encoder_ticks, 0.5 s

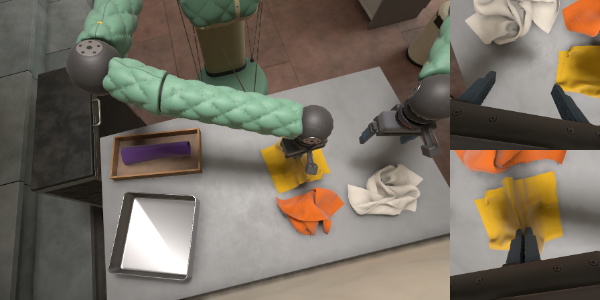R joints 102 16 -107 88 102 -77 65, 813 90 98, 0 0 -100, 7 -100 0, 3. L joints 103 48 -101 93 -82 88 -151, 848 308 168, 0 0 -100, -25 -97 0, 96. Torso joints 570. Base. Camera 1028 -109 830, -36 -2 -93, 21 97 -10
3206,2229,835,3046,3207,1173,2789,3,3219,2598,895,3105,1114,3045,331,96,570,0,0,2048

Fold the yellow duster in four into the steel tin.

3246,2239,857,3046,3242,1134,2784,5,3218,2598,895,3106,1114,3045,332,96,571,0,0,2048
